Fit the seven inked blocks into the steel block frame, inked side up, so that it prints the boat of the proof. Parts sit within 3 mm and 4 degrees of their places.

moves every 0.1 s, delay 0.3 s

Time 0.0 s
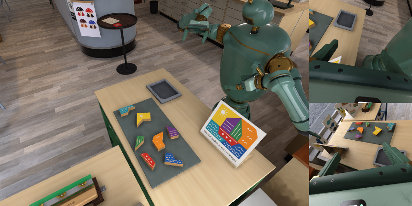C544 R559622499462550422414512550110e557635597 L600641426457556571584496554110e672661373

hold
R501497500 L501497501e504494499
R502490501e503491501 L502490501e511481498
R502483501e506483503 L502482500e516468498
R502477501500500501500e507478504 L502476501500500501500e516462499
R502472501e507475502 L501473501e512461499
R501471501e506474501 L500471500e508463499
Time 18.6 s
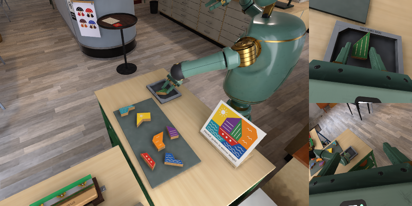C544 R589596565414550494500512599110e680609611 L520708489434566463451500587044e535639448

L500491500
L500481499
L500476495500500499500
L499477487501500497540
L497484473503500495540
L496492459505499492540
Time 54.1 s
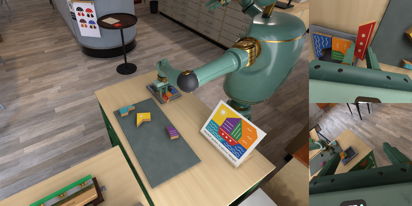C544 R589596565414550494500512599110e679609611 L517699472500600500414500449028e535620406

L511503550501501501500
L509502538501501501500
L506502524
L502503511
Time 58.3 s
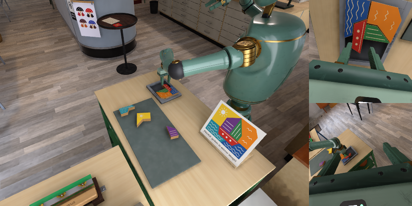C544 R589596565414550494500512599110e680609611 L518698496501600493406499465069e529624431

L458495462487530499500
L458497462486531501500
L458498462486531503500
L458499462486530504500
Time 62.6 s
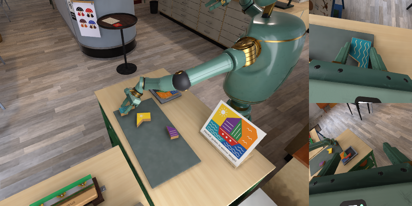C544 R589596565414550494500512599110e680609611 L454705443438574474462500592050e534628414

L528491532500518500500e504490485
L535496540500523500500
L539497545500526500500
L542498546500527500500
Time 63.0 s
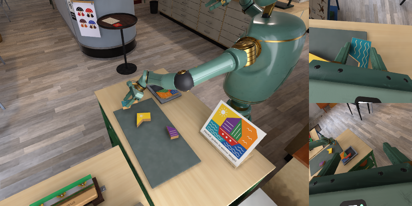C544 R589596565414550494500512599110e680609611 L461696451435574485478500597050e535623407

L542499547500527500500
L541500547500527500500
L542502547500527500500
L542503547500527500500e496501509
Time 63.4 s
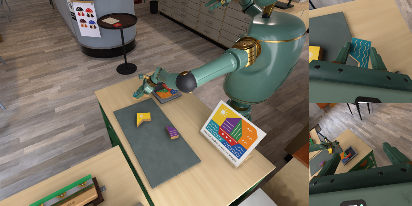C544 R589596565414550494500512599110e679609611 L479695470434574511517500599050e537622403

L542503547500527500500
L542504548500527500500
L541505547500526500500
L540505545500525500500
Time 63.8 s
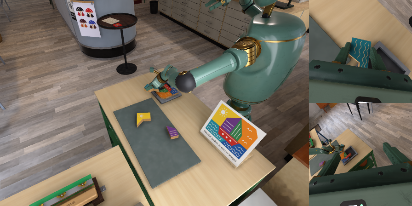C544 R589596565414550494500512599110e679609611 L497696491443574536554500584050e536623406

L536505541500524500500
L528505531500518499500
L518504520500512499500
L509503510501506500500
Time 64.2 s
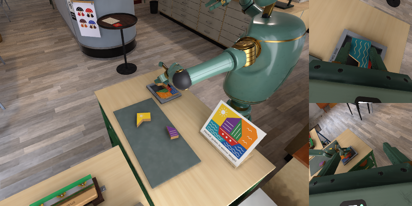C544 R589596565414550494500512599110e679609611 L515699510460574554581501559050e533626415

L503503502
hold
L500500500
hold
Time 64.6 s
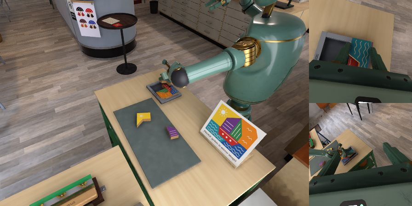C544 R589596565414550494500512599110e680609611 L520700515467574558587500549050e532627418

hold
hold
L501501500
L501503501
L501503501500500499500
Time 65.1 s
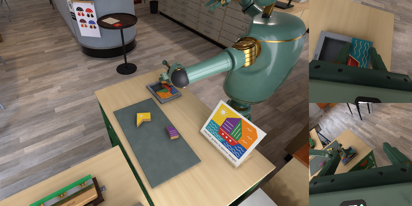C544 R589596565414550494500512599110e680609611 L520701515467574558587500550050e532627418

hold
L500502500
L500504499
L501504498
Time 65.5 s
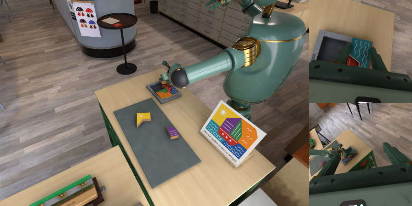C544 R589596565414550494500512599110e680609611 L520702516467574558587499550050e532628419

L500504498
L500505498
L500505499
L500505500
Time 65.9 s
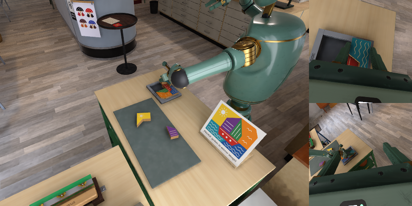C544 R589596565414550494500512599110e680609611 L520704515467575558587499550050e533629419

L501505501
L501505501
L501504501
L501504501
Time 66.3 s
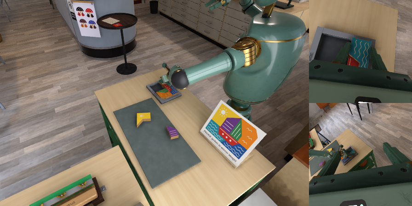C544 R589596565414550494500512599110e680609611 L520706515467575558587499550050e533630419

L500502501
hold
hold
L500500500500500501515
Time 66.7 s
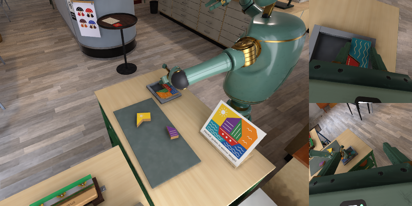C544 R589596565414550494500512599110e680609611 L520708515468575558587499549050e533631420

L500500500500500501506
L500500500500500500500
hold
hold
hold
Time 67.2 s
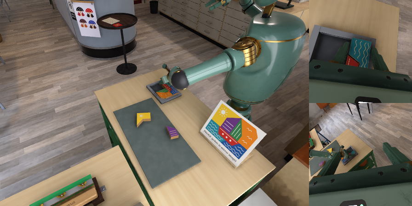C544 R589596565414550494500512599110e680609611 L520708516467574558587500549056e533631420

L500491500
L500482499
L499477495500498500500
L497477489500496500511
L492483476501491501500
L487490462502486501500
